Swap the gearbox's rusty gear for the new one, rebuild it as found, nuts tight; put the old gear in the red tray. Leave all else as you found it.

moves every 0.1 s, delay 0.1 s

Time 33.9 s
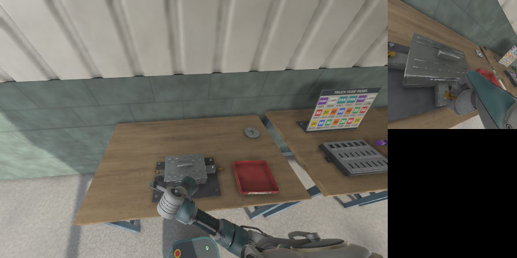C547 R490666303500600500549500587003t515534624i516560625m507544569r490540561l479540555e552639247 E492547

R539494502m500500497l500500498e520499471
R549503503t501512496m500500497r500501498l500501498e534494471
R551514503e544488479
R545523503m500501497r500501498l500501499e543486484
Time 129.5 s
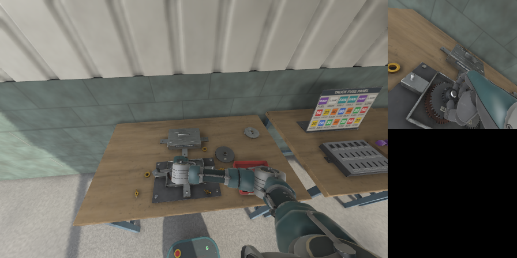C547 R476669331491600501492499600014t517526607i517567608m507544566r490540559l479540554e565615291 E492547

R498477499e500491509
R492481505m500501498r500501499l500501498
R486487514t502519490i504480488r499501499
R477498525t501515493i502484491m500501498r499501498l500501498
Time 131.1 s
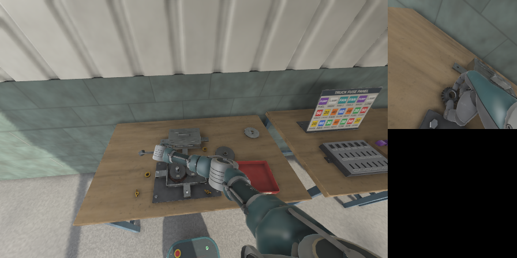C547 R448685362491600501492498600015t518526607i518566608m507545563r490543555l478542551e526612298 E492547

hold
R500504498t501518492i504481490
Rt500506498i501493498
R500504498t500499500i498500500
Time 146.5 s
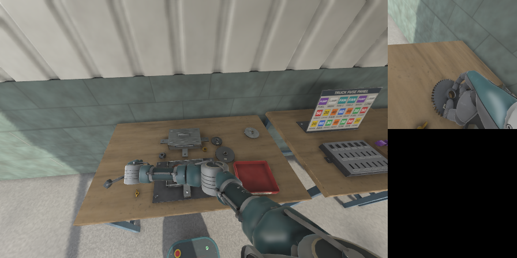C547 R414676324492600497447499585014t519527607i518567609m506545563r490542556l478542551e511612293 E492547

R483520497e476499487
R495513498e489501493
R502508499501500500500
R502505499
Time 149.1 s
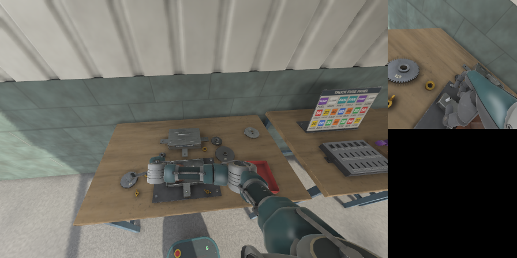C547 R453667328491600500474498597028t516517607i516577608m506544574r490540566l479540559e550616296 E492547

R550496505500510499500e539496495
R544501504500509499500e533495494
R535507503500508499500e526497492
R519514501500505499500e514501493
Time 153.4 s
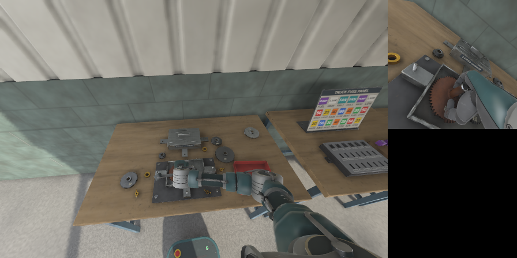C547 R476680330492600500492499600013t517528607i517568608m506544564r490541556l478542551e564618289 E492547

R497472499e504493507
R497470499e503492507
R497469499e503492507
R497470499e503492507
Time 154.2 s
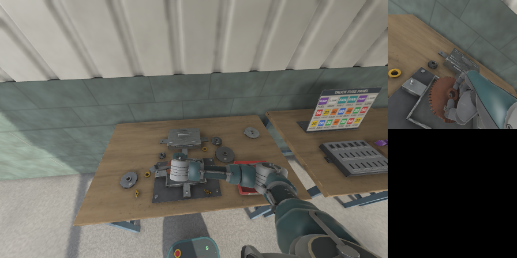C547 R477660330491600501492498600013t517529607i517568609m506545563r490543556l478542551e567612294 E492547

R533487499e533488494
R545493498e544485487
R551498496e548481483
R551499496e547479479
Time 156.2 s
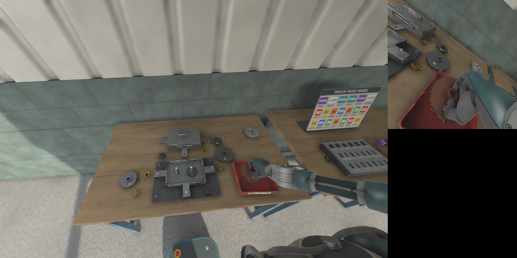C547 R580669326491600501492498600013t517529607i517568609m506545563r490543556l478542551e621563253 E492547

R513503498
R503499498
hold
hold
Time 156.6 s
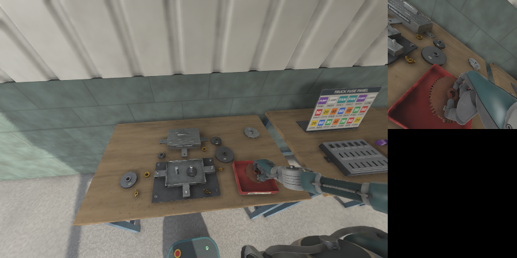C547 R583670325491600501492498600013t517529607i517568609m506545563r490543556l478542551e622562253 E492547

hold
hold
hold
R500509499
R500521500
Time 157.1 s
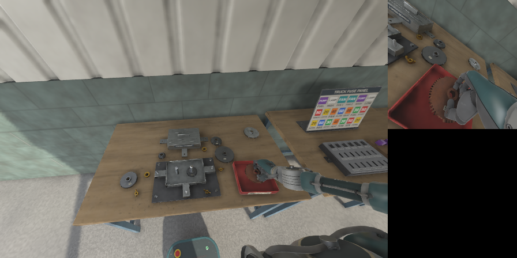C547 R583672326492600501492498600013t517529607i517568609m506545563r490543556l478542551e621564254 E492547

R501527499
R501524500
R500517499
R499507499
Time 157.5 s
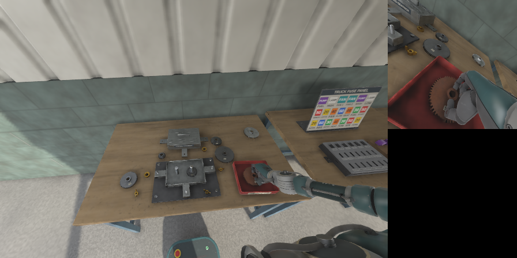C547 R584683325491600501492498600013t517529607i517568609m506545563r490543556l478542551e619572256 E492547

R499500499
R499498499
hold
hold
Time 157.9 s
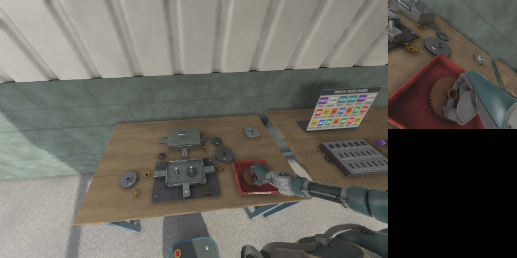C547 R584684326492600501492498600013t517529607i517568609m506545563r490543556l478542551e619573256 E492547

hold
hold
hold
R499496499
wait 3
R499499499t501513494i502487494
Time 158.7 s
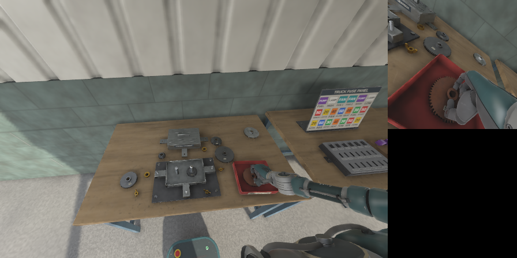C547 R584684326492600501492498600013t517529607i517568609m506545563r490543556l478542551e619573256 E492547

R499500499t501500500i500499500
Rt500499500i500501500
Rt500498500i500502500
Rt500498500i500502500
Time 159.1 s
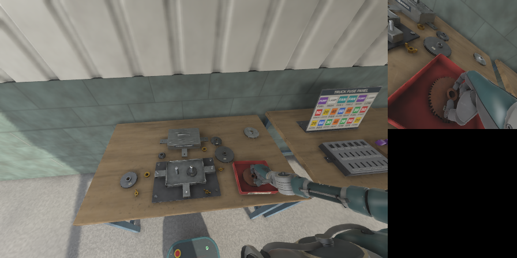C547 R584684326492600501492498600016t517527608i517570609m506545563r490543556l478542551e620573256 E492547

R500498499t499497500i499503500
R500489499t499492501i499507499m500499504r500499504l500499503
R499478499t498492501i499506499m500498507
R498474498t499494499i500503499m500498507r500498507l501498506
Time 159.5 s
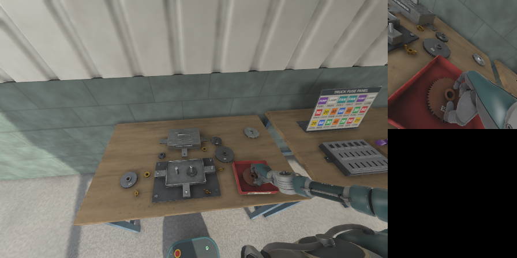C547 R584680326492600501492498600025t516520608i516576608m506544566r490542559l478541553e620570255 E492547

R499477499m500499507l500499503
R499486499m500500505r500501503l500500503
Rr500500502l500500502
R499499499r500500502
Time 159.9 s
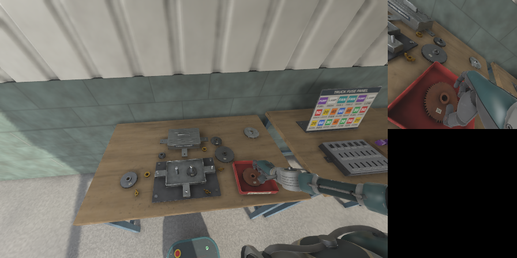C547 R584673326492600501492498600027t516518607i516577608m506543573r490542563l478540557e621565254 E492547

Rm500500501r500499503
Rr500499501l501500501
Rr500499501 B498497504
B496492511
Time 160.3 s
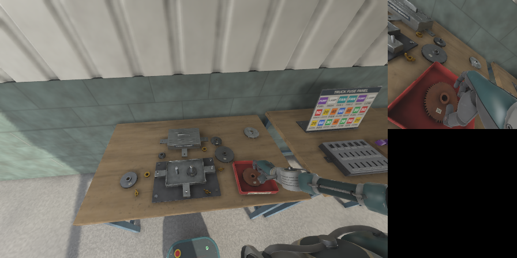C547 R584673326492600501492498600027t516518607i516577608m506543574r490540566l479540559e622565254 E492547

Rl500499501 B492485519
B489478527
B486473534
B485468541
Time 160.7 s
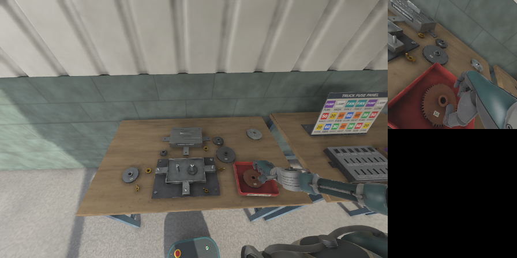C547 R585673326492600501492498600027t516518607i516577608m506543574r490540566l478539559e622565254 E492547

B483464546
B481459551
B479456555
B479454558
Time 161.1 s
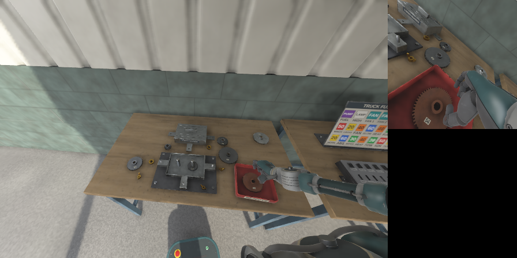C547 R584673326492600501492498600027t516518607i516577608m506543574r490540566l478539560e622565254 E492547

B478453560
B478452561
B478452561
B479453560
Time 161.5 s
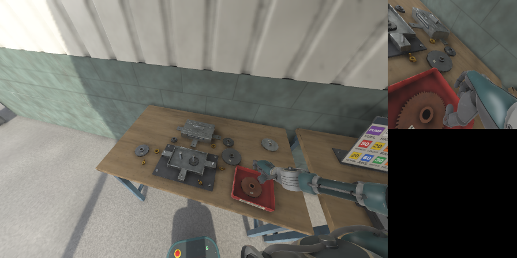C547 R584673326492600501492498600027t516518607i516577608m506543574r490540566l478539560e621565254 E492547

B479455557
B480458554
B481461550
B483465545
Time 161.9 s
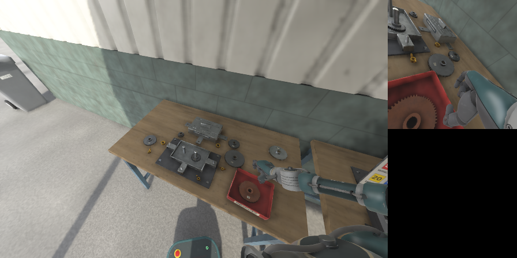C547 R584674326491600501492498600027t516518607i516577608m506543574r490540566l478539560e621565254 E492547

B485469539
B488475532
B490481525
B493487518
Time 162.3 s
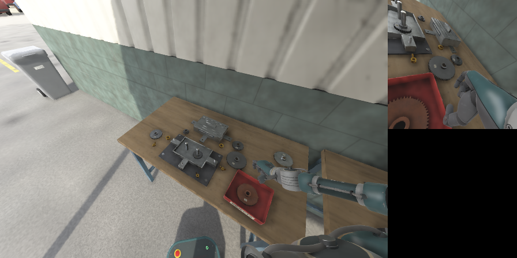C547 R583674326491600501492498600027t516518607i516577608m506543574r490540566l478539560e621565254 E492547

B496493510
hold
hold
R511496505500504500500
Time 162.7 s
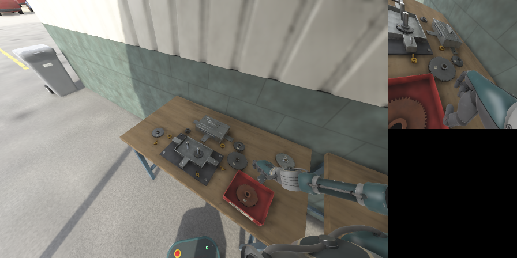C547 R584673326492600501492498600027t516518607i516577608m506543574r490540566l478539560e621565254 E492547

R526493511500509500500
R540495516500514500500
R547499519500518500500
R550502522501519500500
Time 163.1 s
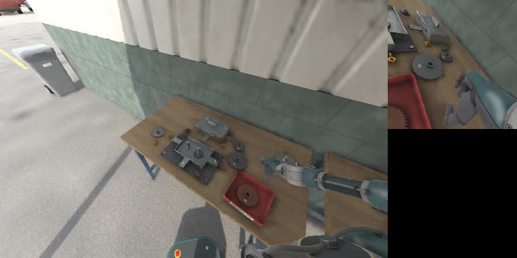C547 R599672332492600502511499599027t516518607i516577608m506543574r490540566l478539560e621564254 E492547

R550504522501519499500
R550506521500519499500
R550507521500518499500
R549509521500518500500
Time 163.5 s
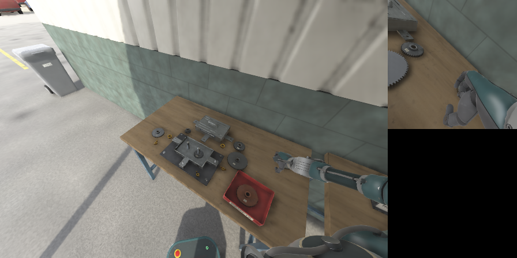C547 R621675342493600505538498592027t516518607i516577608m506543574r490540566l478539560e620569258 E492547

R547511520500518500500
R538512516501515499500
R526513510501510499500
R513508505500505499500
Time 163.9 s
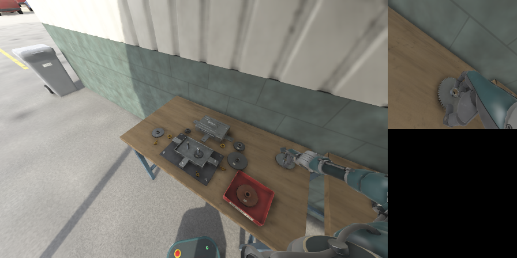C547 R638681350493600506557499582027t516518607i516577608m506543574r490540566l478539560e616578264 E492547

hold
hold
hold
hold
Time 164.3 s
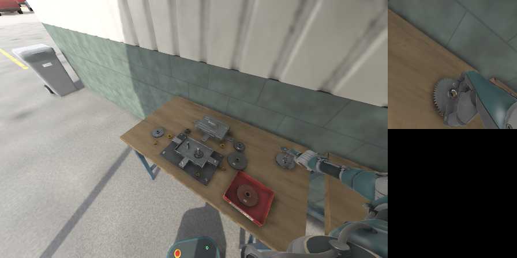C547 R639681350494600506558498581027t516518607i516577608m506543574r490540566l478539560e615579265 E492547

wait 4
R497499497
hold
hold
hold
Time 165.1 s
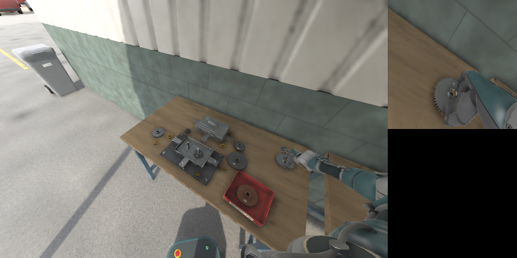C547 R639681350494600506558498581027t516518607i516577608m506543574r490540566l478539560e615579265 E492547

R498491498
R498484498
R498486498
hold
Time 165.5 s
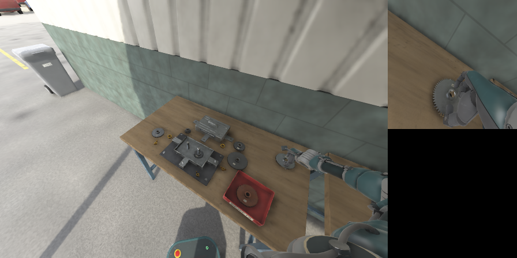C547 R639677350494600506558498581027t516518607i516577608m506543574r490540566l478539560e617576264 E492547

hold
hold
hold
B499499501
B494493505
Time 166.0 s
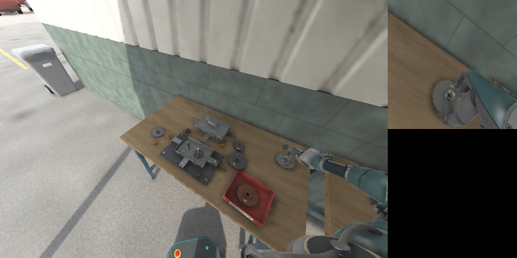C547 R639677350494600506558498581027t516518607i516577608m506543574r490540566l478539560e617576264 E492547

B485484511
B475474517
B468467521
B466465522
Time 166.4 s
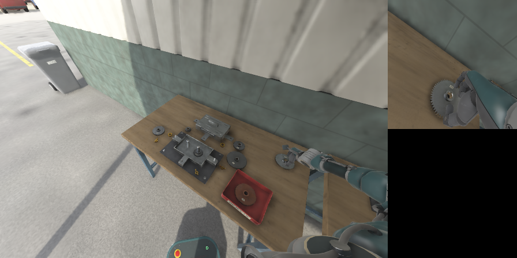C547 R640677349494600506558498581027t516518607i516577608m506543574r490540566l478539560e620575262 E492547

B470469520
B479478515
B490490508
hold
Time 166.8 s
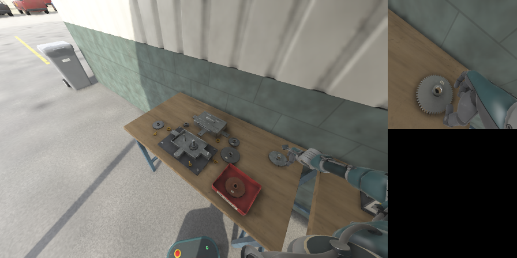C547 R638677351494600506558498581027t516518607i516577608m506543574r490540566l478539560e615576265 E492547

hold
hold
hold
hold
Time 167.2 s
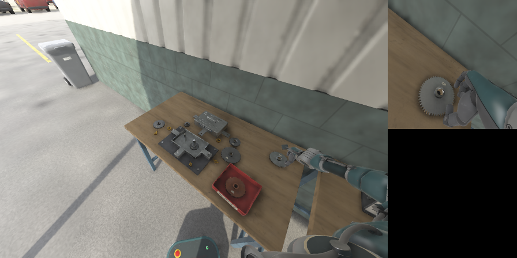C547 R639677350494600506558498581027t516518607i516577608m506543574r490540566l478539560e617576263 E492547

hold
hold
hold
R486508509500505500500
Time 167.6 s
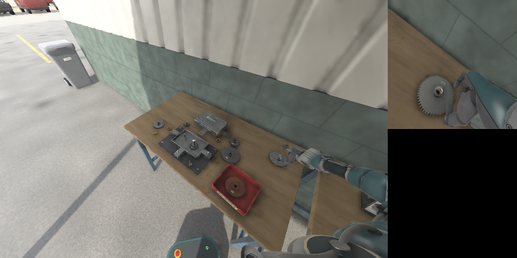C547 R639677350494600506558498581027t516518607i516577608m506543574r490540566l478539560e616576264 E492547

R477515518500510500500
R481513514
R493503505
hold
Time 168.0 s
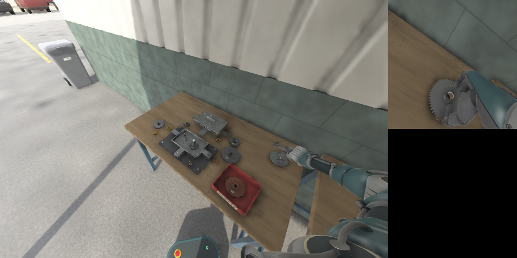C547 R633682355495600506565499576027t516518607i516577608m506543574r490540566l478539560e613582267 E492547

hold
hold
hold
R498507499t501505500i500495500
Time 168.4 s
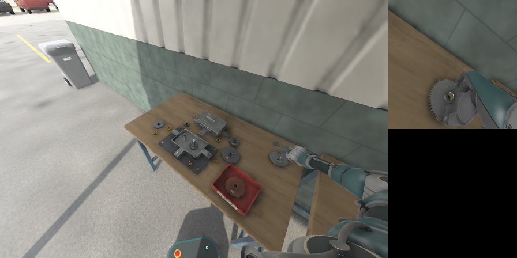C547 R633682356495600506565499576027t516518607i516577608m506543574r490540566l478539560e613582268 E492547

R498514498
R498513498i501495500
R499506498i501495500
Ri501495500
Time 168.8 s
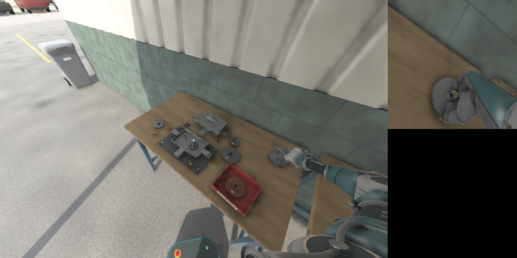C547 R633686356494600506565499576020t516522607i517571608m506543574r490540566l478539560e611585269 E492547

R499501498t501501500i500500499
Rt500506498i501491496m500500499r500501499l501500499
Rt501515495i503483492m500500497r500500497l501500497
Rt502522491i504477487
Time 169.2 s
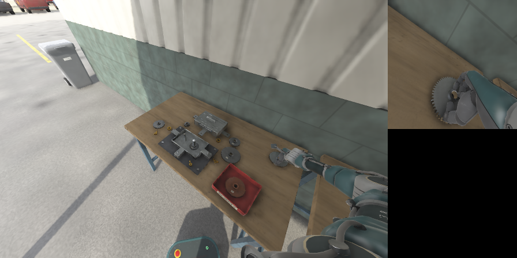C547 R633686356494600506565499576015t517525605i517568607m506543574r490540566l479539559e611585269 E492547

Rt502520492i504479488m500500497r500500497l501500497
Rt502523491i503476487m500500497r500500497l501501497
Rt501523490m500500497r500500497
Rm500500497r500500497l500500498
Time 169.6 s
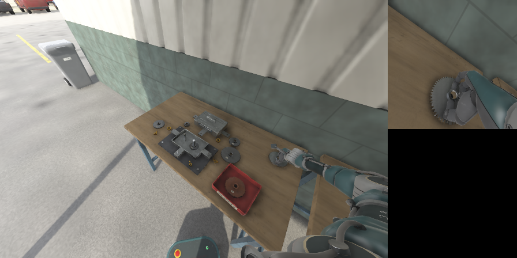C547 R633686356494600506565499576014t517526606i520567608m506543570r490540562l479540555e611585270 E492547

Rm500500497r500501497l500500498
hold
Rt504523489i504476485m500500497r500501498l500501498
hold
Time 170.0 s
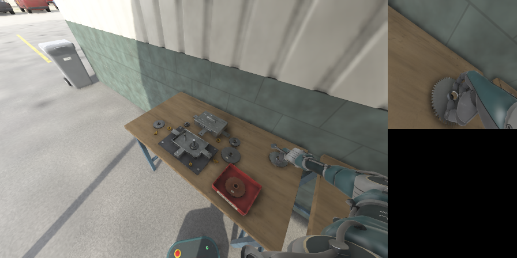C547 R633686356494600506565499576014t516526606i518567608m506543566r490541559l479540553e611585270 E492547

Rm500501498r500501498
R500499498
R500497498m500501498l500501499
R499494498r499501499
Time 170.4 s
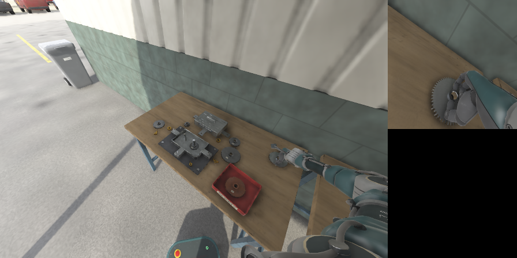C547 R633686356494600506565499576015t517526607i518567608m506544564r490541557l479541551e612585269 E492547

R499492498501501499500t503519491i504479488
R499488499i504480488r500501499
R498484499t503522489i505479487r500501499
R499472499t502524487i505477485
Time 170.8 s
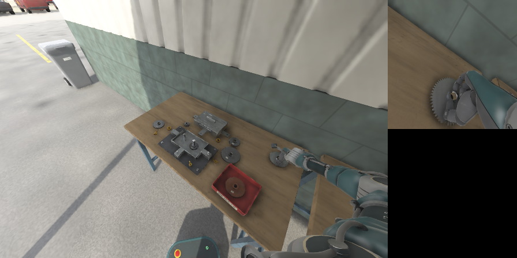C547 R633684355495600506565498576015t518525608i517566608m506545562r490542556l478542551e612583267 E492547

R499457499
R499447498t502527485i506475484
R498446498
R498455499
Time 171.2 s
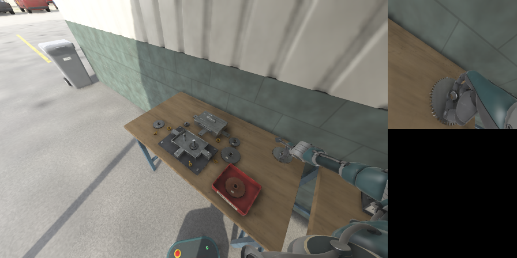C547 R633667355495600507566498576015t519525608i517566609m506545562r490543556l478542551e618571262 E492547

R499466499
R499482499
hold
R498497499
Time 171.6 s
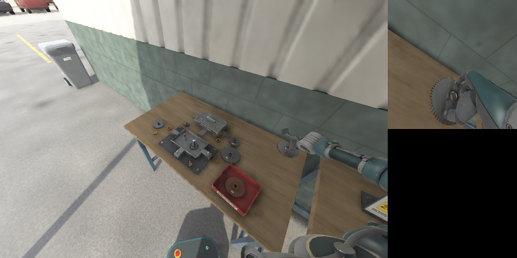C547 R633656355495600507565498576015t519526608i517566609m506545562r490543556l478542551e619567260 E492547

hold
Rt500526484
hold
hold
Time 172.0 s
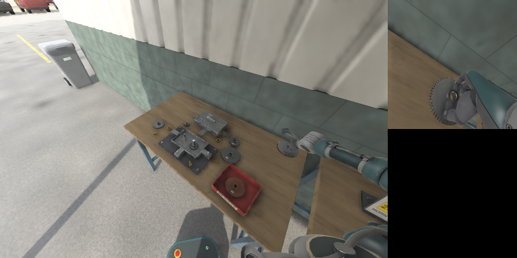C547 R633656355495600507565498576015t519526608i517566609m506545562r490543556l478542551e619567259 E492547

R499497498 B500501499
B503504495
B507511487
B512519478
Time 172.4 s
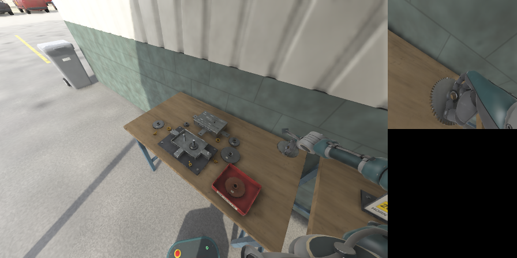C547 R632656356495600507565498576014t519526608i517566609m506545562r490543556l478542551e618567260 E492547

B516527469
B521534461
B525541453
B529546446
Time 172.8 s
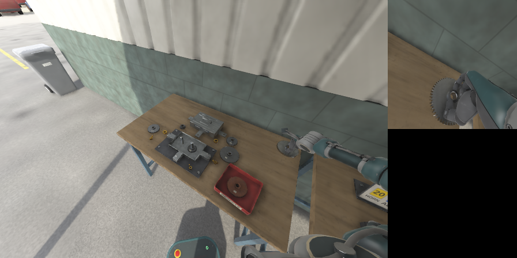C547 R632656356495600507565498576014t518526608i517566609m506545562r490543556l478542551e621567261 E492547

B532550440
B535553436
B537556433
B538558431
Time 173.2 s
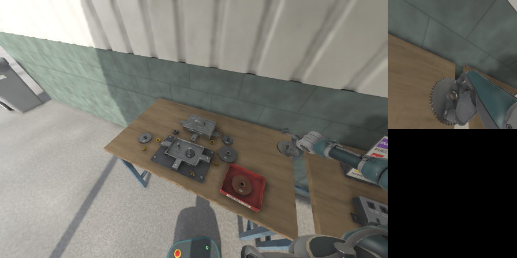C547 R632656356495600507565498576014t518526608i517566609m506545562r490543556l478542551e619567260 E492547

Rt500526485i506474482 B539558430
B539558430
B538557431
B536555434
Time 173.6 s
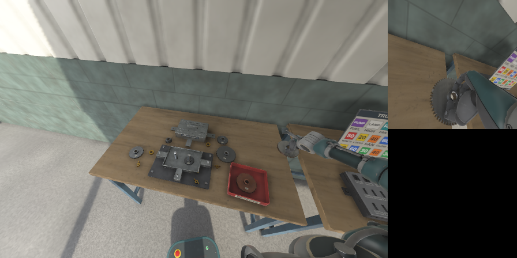C547 R633656356495600507565498576014t516526608i517567609m506545562r490543556l478542551e619567260 E492547

B534551439
B530547444
B527542450
B523536457
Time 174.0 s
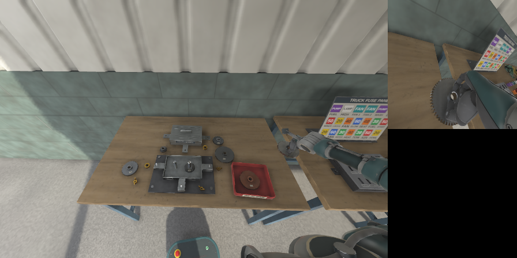C547 R633656355495600507565498576014t515526608i517567609m506545562r490543556l478542551e620567259 E492547

B518530465
B513523473
B509515482
B504507491
